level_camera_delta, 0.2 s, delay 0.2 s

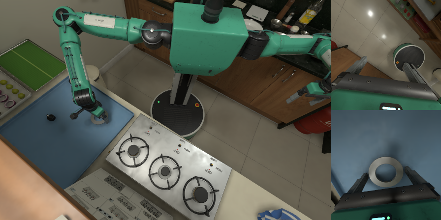R -331 814 368, -1 100 1, -85 -1 52, 110. L 712 588 376, 0 100 0, -100 0 6, 110. Base. Camera 833, 6 89 46, 100 -7 0

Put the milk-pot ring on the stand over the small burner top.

R500500500499500500463 L500500500500500500500 B500500500
